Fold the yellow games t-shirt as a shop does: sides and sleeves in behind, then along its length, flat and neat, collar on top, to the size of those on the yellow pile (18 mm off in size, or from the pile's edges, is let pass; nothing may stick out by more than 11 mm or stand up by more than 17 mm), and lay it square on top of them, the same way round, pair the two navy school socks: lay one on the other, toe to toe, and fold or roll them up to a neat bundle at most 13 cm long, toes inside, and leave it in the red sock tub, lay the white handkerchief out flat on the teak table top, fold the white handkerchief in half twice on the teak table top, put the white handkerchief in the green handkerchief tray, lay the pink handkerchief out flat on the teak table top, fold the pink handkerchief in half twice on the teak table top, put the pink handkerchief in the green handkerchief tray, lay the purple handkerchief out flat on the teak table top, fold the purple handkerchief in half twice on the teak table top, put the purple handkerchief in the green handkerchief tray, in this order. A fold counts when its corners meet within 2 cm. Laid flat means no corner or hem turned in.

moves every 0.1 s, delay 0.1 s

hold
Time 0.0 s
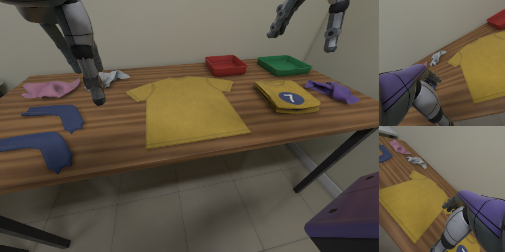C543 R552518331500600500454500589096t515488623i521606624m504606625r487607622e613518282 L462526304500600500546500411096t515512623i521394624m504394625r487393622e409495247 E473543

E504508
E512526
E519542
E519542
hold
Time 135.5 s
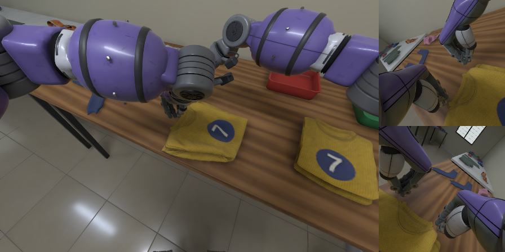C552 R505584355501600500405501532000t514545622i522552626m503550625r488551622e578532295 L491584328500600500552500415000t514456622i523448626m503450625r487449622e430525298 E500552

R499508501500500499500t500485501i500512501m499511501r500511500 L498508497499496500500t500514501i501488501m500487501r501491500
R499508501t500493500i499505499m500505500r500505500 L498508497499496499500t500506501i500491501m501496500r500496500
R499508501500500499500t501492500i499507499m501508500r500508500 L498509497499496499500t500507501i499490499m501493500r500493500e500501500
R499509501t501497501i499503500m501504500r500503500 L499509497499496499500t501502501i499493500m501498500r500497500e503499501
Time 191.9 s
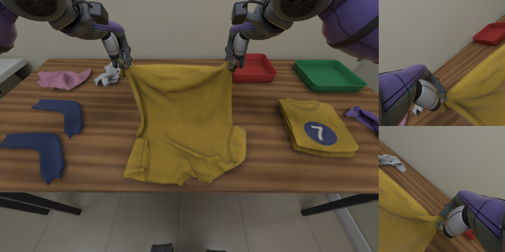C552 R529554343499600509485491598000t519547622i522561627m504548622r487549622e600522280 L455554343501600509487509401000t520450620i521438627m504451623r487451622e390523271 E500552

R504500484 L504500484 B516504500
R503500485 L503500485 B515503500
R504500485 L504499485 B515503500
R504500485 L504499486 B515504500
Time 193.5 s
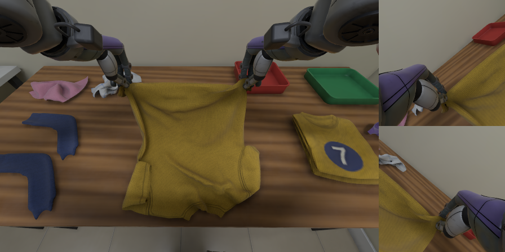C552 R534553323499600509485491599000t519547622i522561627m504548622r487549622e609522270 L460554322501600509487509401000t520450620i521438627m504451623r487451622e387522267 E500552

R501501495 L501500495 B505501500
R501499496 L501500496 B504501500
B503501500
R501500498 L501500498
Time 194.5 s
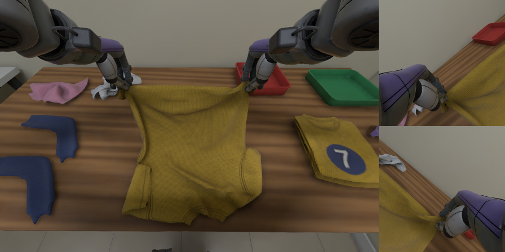C552 R535554320499600509485491599000t519547622i522561627m504548622r487549622e610521269 L461554320501600509487509401000t520450620i521438627m504451623r487451622e386522267 E500552

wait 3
R500501501 L500501501
R501507509501500500500 L500507508501500500500
R501513517502500500500 L501513517502500500500
R501517523503500501500 L501517523503500499500
R502519525504500501500 L501519525504500499500
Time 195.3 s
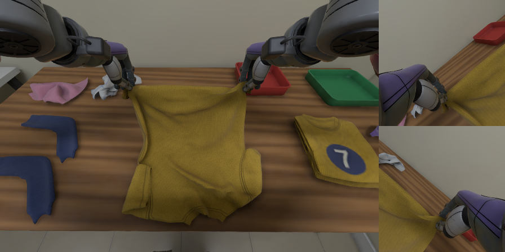C552 R535557325499599510485490598000t519547622i522561627m504548622r487549622e610523270 L461557325501599511487511401000t520450620i521438627m504451623r487451622e387523268 E500552

R502520527504500500500 L501520527504500499500
R502520528504500500500 L502520528504500500500
R502521531504500501500 L502522530504500500500
R503522533505501501500e495510506 L502522532505500499500e508510509
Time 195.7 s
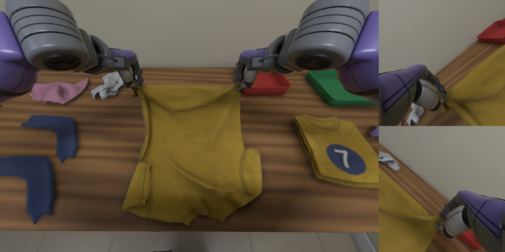C552 R535566337498599515485484598000t519547622i522561627m504548622r487549622e609528272 L462566337502599516487516402000t520450620i521438627m504452623r487451622e389528271 E500552

R502522534505501501500 L501522534505500499500
R501522535506500501500 L501521535506500499500
R502521536506500501500 L501521536506500499500
R503520538506500501500 L502520538506500499500
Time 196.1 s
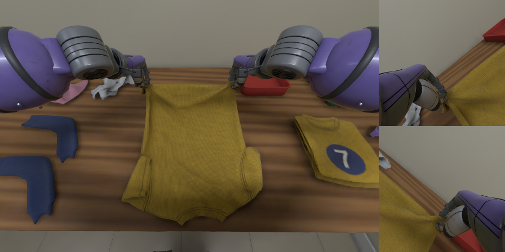C552 R536575352497597522486477596000t519547622i522561627m504548622r487549622e605534275 L462575352503597523487523403000t520449620i521438627m504452623r487451622e393533275 E500552

R503519541507500501500e487511512 L502519542507500499500e516511514
R502518546508500501500e484510514 L502518546508500499500
R502517549508500501500 L502517549508500499500
R502516549508500501500 L502516549508500498500
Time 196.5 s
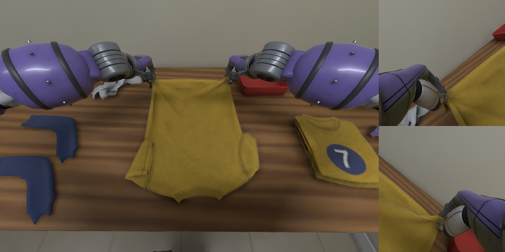C552 R537583371496595531486468594000t519547622i522561627m504548622r487549622e599538280 L463583370504595531487531406000t520449620i521438627m504453622r487451622e400538281 E500552

R502515545509500502500 L501514545509500498500
R502515539509500502500 L501514539509500499500
R502514528508501501500 L501514528508500499500
R501514518507501501500 L501514518508499499500e513514504
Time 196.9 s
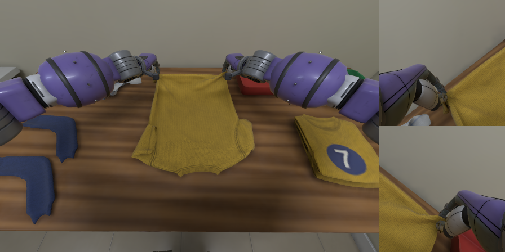C552 R538590389494591542486458590000t519547622i522561627m504548622r487549622e590545286 L464589388506591541487542410000t520448620i522438627m505455621r487451622e410545287 E500552

R500513508505500501500 L500514508
R500514502 L500514502
R500513500 L500513500
R500513499e498505499 L500513499
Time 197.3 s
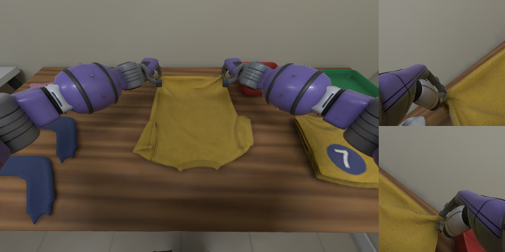C552 R538596392493588546487453588000t519547622i522561627m504548622r487549622e586551287 L464595392506588546488547412000t519447619i521437627m505458619r487451622e414550288 E500552

R500512498 L500512498
R500512497 L500511497
R500511496 L500511496
R500509496 L500509496
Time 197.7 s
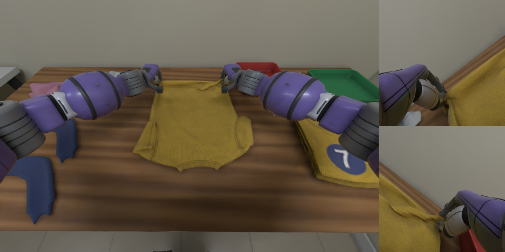C552 R538601391493588546487453587000t519547622i522561627m504548622r487549622e586553286 L464601391506588546488547412000t519447619i521437627m505458619r487451622e415553287 E500552

R500506497 L500506497
hold
hold
R500500501 L500500501i498534484m500499500
R500500502t501525486i498474489m500497498r500502500 L500500502t500482489i498528489m500496502r500498500
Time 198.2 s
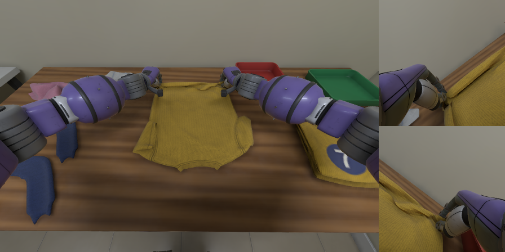C552 R538603390493588546487453587000t519547622i522561627m504548622r487549622e586555286 L464603390506588546488547412000t519447619i521437627m505458619r487451622e414555287 E500552

R500499503t497502498i499490496m500507501r500509500 L500500503t498504500i499512495m499486505r500492500
R500499503t496491502i500495498m500508502 L500499503t497514505i500507498m499486506
R500498502t496483503i500502498m500515503r500511500 L500498502t496523505i500500498m499481505r500492499
R500497502t496487503i500499499m500509503r500504500 L500498502i500502498m500489503r500496500
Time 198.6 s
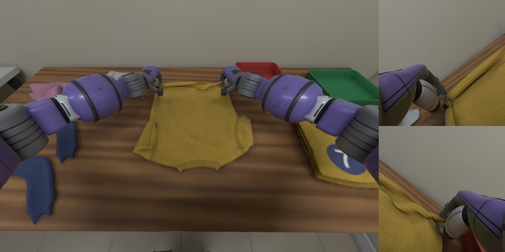C552 R538603391493588546487453587000t517542623i521559626m504555624r487557622e585555286 L464602391506588546488547412000t517456622i521441626m504446624r487444622e415555287 E500552

R500496501t498486501i500506499m500510501r500507500 L500496501t498515502i500494500m500491501r500492500
R500494501t500496500i500502500m500502500r500503500 L500494501t500503500i500498500m500499500r500496500
R500486501t501494500i500508501m500506500r500508500 L500486501t500504500i500493501m500495500r500492500
R500479501t501499500i500503501m500501500r500504500 L500480501t501499499i500498500m500499499r500497500
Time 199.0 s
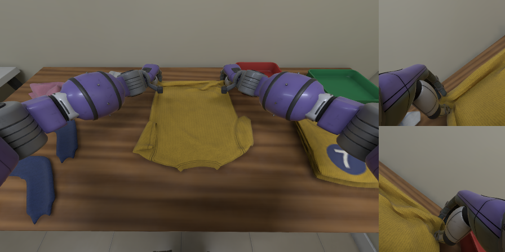C552 R538600392493588546487453587021t514528624i521563625m504565625r487564622e585554287 L464600391506588546488547412020t515472625i521437625m504436626r487437621e415554288 E500552

R500476501t500494500i500508500m500507500r500508500 L500475501t500505500i500493500m500494500r500492500
R500477500t500499500i500502500m500501500r500502500 L500477500500501500500t500501500i500498500m500499500r500498500e494484502
R500483500499497499500t500494500i500506500m500505500r500505500 L499483500499504501500t500505500i500495500m500495500r500495500
R500489499498494498500t500496500 L500489499498507501500m500497500
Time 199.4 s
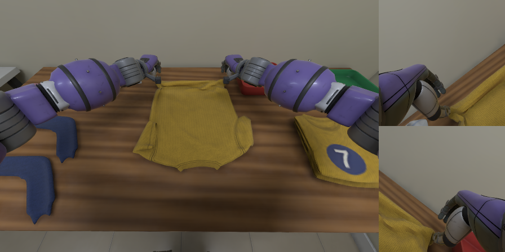C552 R538590392493588546487453587031t515524624i521570625m504570626r487570622e587549287 L464590392506588546487547413028t515474624i521432625m504432625r487431621e413549288 E500552

R501493498497490497500e506479501 L499494497497510503500
R502496494497488497500e508476500 L498496494497513504500
R503496491496486496500e508474500 L497496490497515504500
R502497487496485496500e508473499 L498496486496516504500
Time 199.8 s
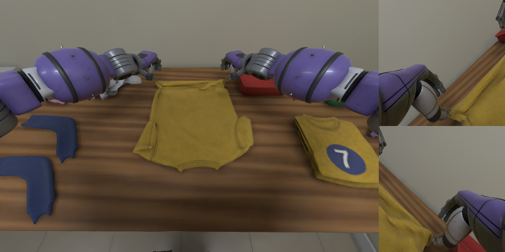C552 R538588390491590542472458586038t515520624i521573626m504573626r487573622e589541288 L463588390509590542471542414034t515477624i521429625m504429625r487428621e410541289 E500552

R503496484496486496500 L497497483496516504500
R503497481495486496500 L497496481496515504500
R504497479495486496500 L495497478496515504500e492472496
R505496478496487496500 L495497476496515504500e489485493
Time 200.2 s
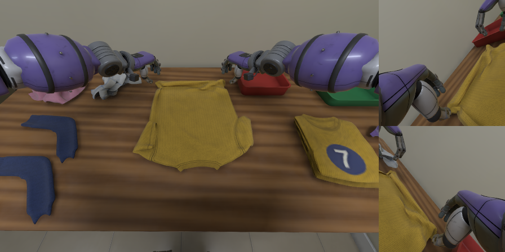C552 R540587383489593534451465580038t515520624i521573626m504573626r487574622e593529287 L462587382512593534449536421034t515478624i521429625m504429625r487428621e406530287 E500552

R504498475496487496500 L496498474496515504500e485500489
R503498473496486496500 L498498472495516504500
R503498471495485496500 L497498470495516505500
R503498472495485497500 L497498469496516504500
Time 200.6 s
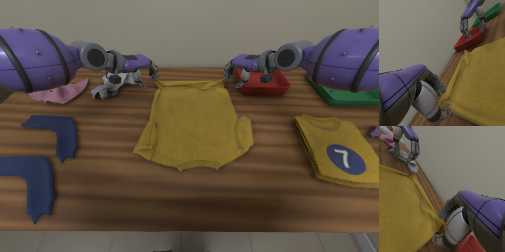C552 R542586372489596527435473570038t515520624i521573626m504573626r487574622e599526282 L460586371513596526431528433034t515478624i521429625m504429625r487428621e400527283 E500552

R504498471496485496500e513502487 L497499469496516504500
R504499470496486496500e511498489 L497499469496515504500
R504498471495486496500 L497499469495515504500
R505499470495486496500 L497499468495516505500
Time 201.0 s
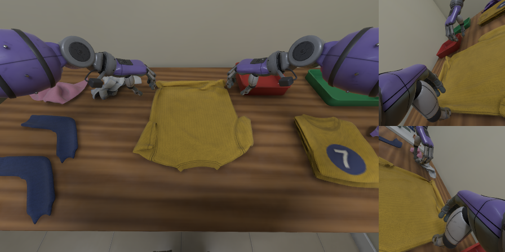C552 R543585359489598519420480556038t515520624i521573626m504573626r487574622e604528277 L459585357512597519417520449034t515478624i521429625m504429625r487428621e394529277 E500552

R504499471496486496500 L498499469496516505500e493496492
R504499471496486496500 L498500470496516505500
R503500473495486496500 L498500471495515504500
R503500474495486496500 L499500472495515504500
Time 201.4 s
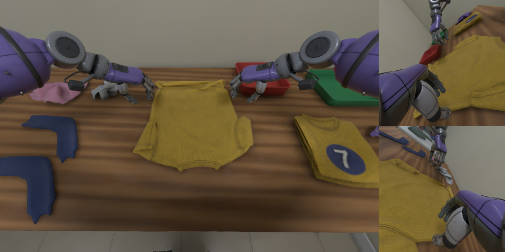C552 R545585346492599511409488539038t515520624i521573626m504573626r487574622e608528272 L458585344509599511406512469034t515478624i521429625m504429625r487428621e391528273 E500552

R503499476496486496500 L500500475496515504500
R503500477496486496500 L500500477496516505500
R502500480495486496500 L500500479496515505500
R501500482496487496500e498495503 L502500482496514504500
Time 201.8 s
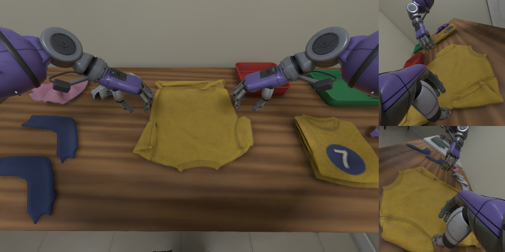C552 R546585336496600504402496520038t515520624i521573626m504573626r487574622e610528270 L457585333504600504401504491034t515478624i521429625m504429625r487428621e390529272 E500552

R500501484497491497500 L503501483497510503500e501496501
R501503485498496498500 L503503485498505502500
R501506486 L503506486499502501500
R501510486 L503510486
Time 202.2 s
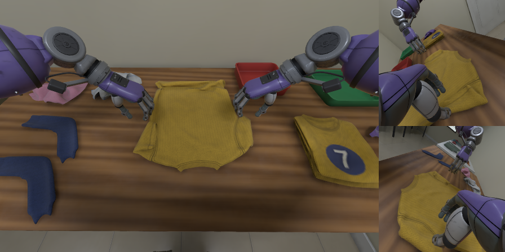C552 R547586329500600500400500509038t515520624i521573626m504573626r487574622e610526270 L458586326500600501400500503034t515478624i521429625m504429625r487428621e390528272 E500552

R500512487500499500500 L502512487
R500514488 L502514488
R500516488 L502516488
R500517489 L502517489
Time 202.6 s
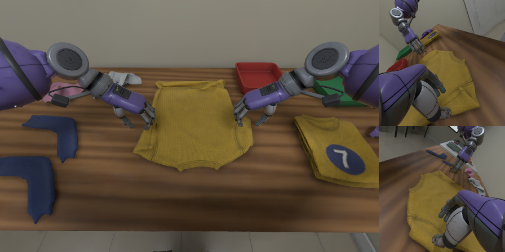C552 R547591323500600500400500508038t515520624i521573626m504573626r487574622e613528266 L460591320500600500400500503034t515478624i521429625m504429625r487428621e388530270 E500552

R500518489 L502518490
R499517491 L503517491
R500511494 L502511494
hold
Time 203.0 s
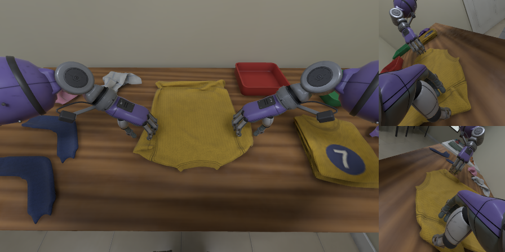C552 R547598319500600500400500508038t515520624i521573626m504573626r487574622e614531264 L460599316500600500400500503034t515478624i521429625m504429625r487428621e387533269 E500552

hold
hold
R499503500 L500503499
R498505499 L501506498e501499502
R498506498 L501507498
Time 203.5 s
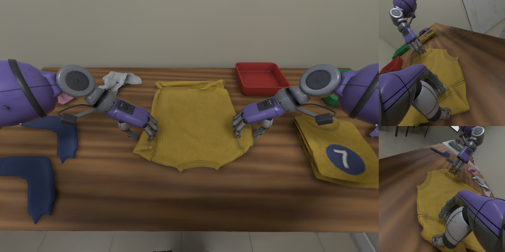C552 R547599319500600500400500508038t515520624i521573626m504573626r487574622e614532264 L461600316500600500400500503034t515478624i521429625m504429625r487428621e387533268 E500552

R498506498 L501506498
R498507498 L501507497
R498507498 L501508497
R498506498 L501507498
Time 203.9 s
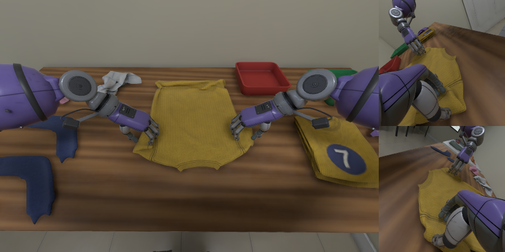C552 R546601318500600500400500508038t515520624i521573626m504573626r487574622e614532264 L461602314500600500400500503034t515478624i521429625m504429625r487428621e387533269 E500552

R498506498e499498502 L501506498t500497500i500503500m500503500r500503500
R498507498 L500504499t501491498i500505499m500502499r500506500
R498505499 L498502500t502479494i499511497m500506498r500506500
R499504499 L497500500t504466487i499519494m500510497r500505500
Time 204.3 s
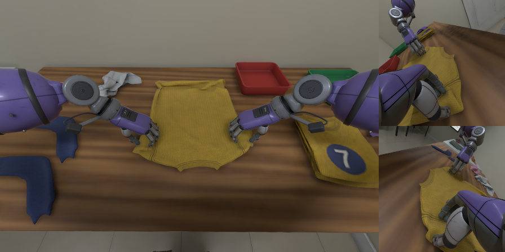C552 R545604317500600500400500508038t515520624i521573626m504573626r487574622e614532265 L461604314500600500400500503025t515472623i521433625m504431625r487432622e387534269 E500552

L497499500t504464482i499521492m500512496
R500500500 L497500500t503475487i500517494m501510497r500503500
L497500500t503477487i499518493m501508498r500504500
L497500500t503477487i499520492m500507498r500505500
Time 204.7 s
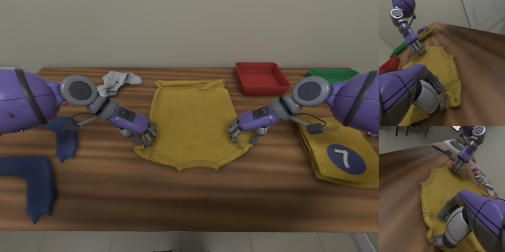C552 R545605317500600500400500508038t515520624i521573626m504573625r487574622e613533265 L460604314500600500400500503000t517453618i522440623m504441622r487437621e387534268 E500552

L497500500t504476486i498522491m500508498r500505500
L497500500t504476486r500504500
L497500500t504475485i497523490m501509497r500503500
L497500500t504474484i497524489m500510496r500503500
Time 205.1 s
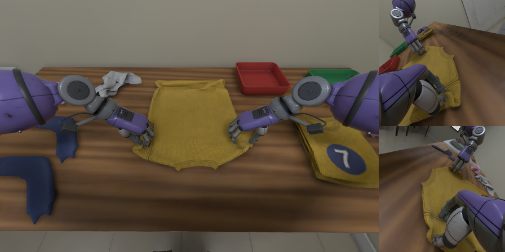C552 R545605317500600500400500508038t515520624i521573626m504573625r487574622e613533265 L459604314500600500400500503000t516452619i522440624m504442623r487442622e386534267 E500552

Rt501500500 L497501500m500510496
L497501500t504473484i495523490r500502500
L497500500m501510496r500502500
L497500500t504473483i495524489m501511496
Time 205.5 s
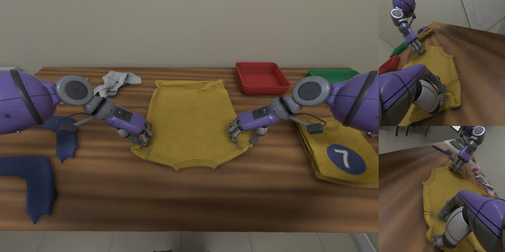C552 R545605317500600500400500508038t515520624i521574626m504573625r487574622e613533265 L458604314500600500400500503000t516451619i524441625m503443624r487445622e386534266 E500552

L497500501t505472482i496526488r500502500
L497501500m501512495r500502500
L498501500t505471482
L499500500t505471481i497526487m502512494
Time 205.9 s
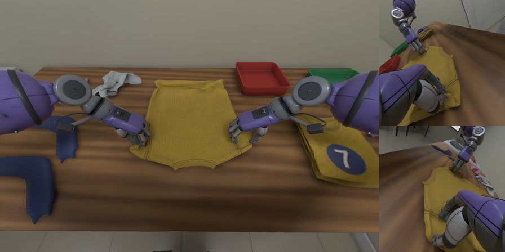C552 R545605317500600500400500508038t515520624i521574626m504573625r487574622e613533265 L456604314500600500400500503000t516452620i523442625m503444624r487447622e386534266 E500552

Li497527487r500501500
Lt505470481i497527487m501513494
Rt499500500 Lr500501500
hold
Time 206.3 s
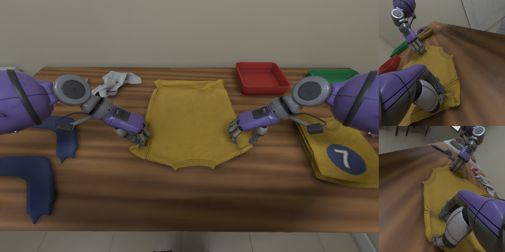C552 R545605317500600500400500508038t515520624i521574626m504573625r487574622e613533265 L456604314500600500400500503000t515451620i522441626m503443625r487448622e386534266 E500552

Li497528486r500501500
hold
Lt506470480r500501500
hold
L498499500500500499500
L497495501500500497500
R500501500 L495491501500500495500
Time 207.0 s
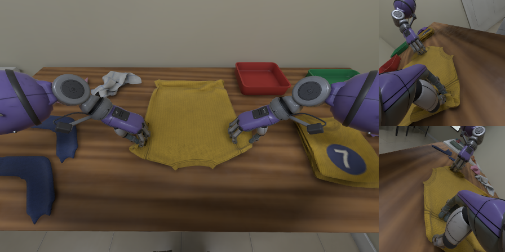C552 R545605317500600500400500508038t515520624i521574626m504573625r487574622e613533265 L456604314501600500400501503000t515451620i523442626m502443625r487449622e385534265 E500552

L493489502499500493500
Rt501500500 L491489502499500492500
L489490503500500491500
L487493503500499490500m502514493
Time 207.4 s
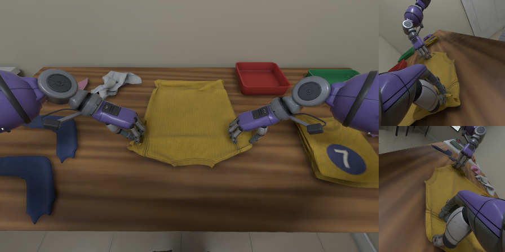C552 R545605317500600500400500508038t515520624i521574626m504573625r487574622e613533265 L453599315512599500401512504000t515451620i523442626m502443625r487449622e383535262 E500552

L487496504500499489500
L487500505500500489500
Rt500499500 L485503505499500489500m503513494
L485506504499500490500
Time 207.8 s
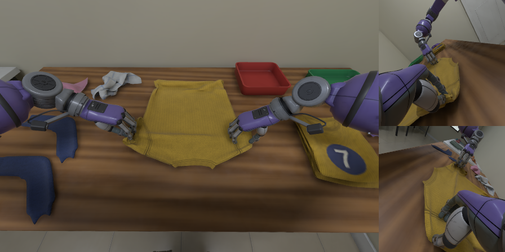C552 R545605317500600500400500508038t515520624i521574626m504573625r487574622e613533265 L448598317527596500404527503000t515451620i523442626m502444625r487449622e382537258 E500552

L486508504500500491500r500501499e501506500
L488508504500500492500e502505502
L490508504500500493500
L493506503500500496500
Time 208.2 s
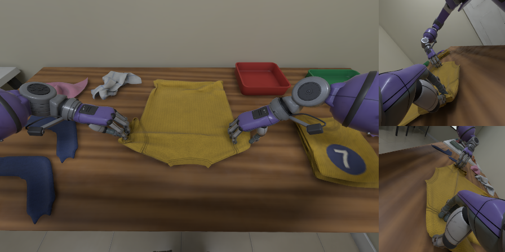C552 R545605317500600500400500508039t515520624i521574626m504573626r487574622e613533265 L443601318540592499408540503000t515451620i523442626m503444625r487450621e382540258 E500552

Rt500501500m500500499
hold
Li496528487
Ri499499500
Rm500500501 Lt506470480m502514493
Lt506469480i497528486
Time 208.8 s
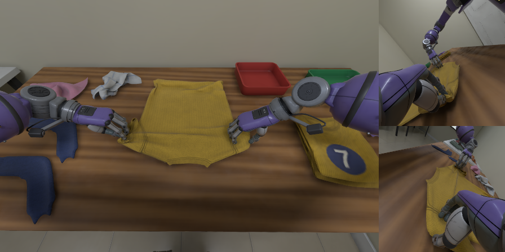C552 R545605317500600500400500508038t515521624i521574626m504573625r487574622e613533265 L442602319542591499409542503000t515451620i522442626m503444625r487450621e382541258 E500552

Lr500501500
hold
Ri501499499 L500500499
R500501499 L500500495
R500501498 L501500491500500501500
R500501497 L501500488500500502500
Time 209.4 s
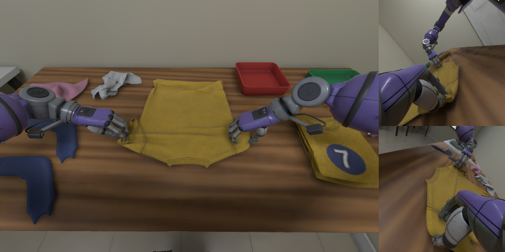C552 R545605317500600500400500508037t515521624i521573625m504573626r487574622e613533265 L442602317542591499409542503000t515451620i522442626m503444626r487450621e382541258 E500552

R500501495i500500501 L501501486500500502500
R500501493 L501501484499500502500
R500501492 L502500483499500502500
R501501490500499500500i500501500m500499499 L502500482500500503500
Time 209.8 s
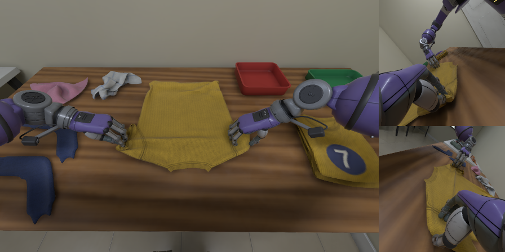C552 R545605315500600500400500508038t515521624i521573626m504574626r487574622e614533263 L442602311539592499408539502000t515451620i522442626m503444626r487450621e380540253 E500552

R501501487 L502500480500500503500
R500501485499499500500 L502500480500500503500
R500501482499499499500 L502500479500500503500
R500501480500499499500m500500501 L502501479500500503500
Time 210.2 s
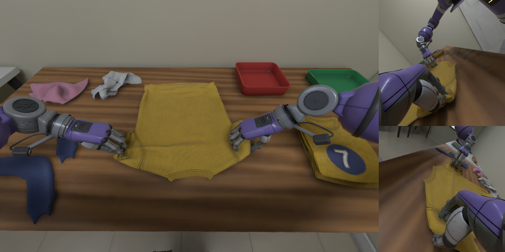C552 R545605309500600500400500507038t515521624i521574625m504573625r487574622e616533260 L443602303535594499406535502000t515451620i522442626m503444626r487451621e377538247 E500552

R500501479500499500500 L502501480500500502500
R500501477 L502500480500501502500
R500501475500498500500 L502500480500501503500
R500501474i500499500m500501500 L502500481500500503500
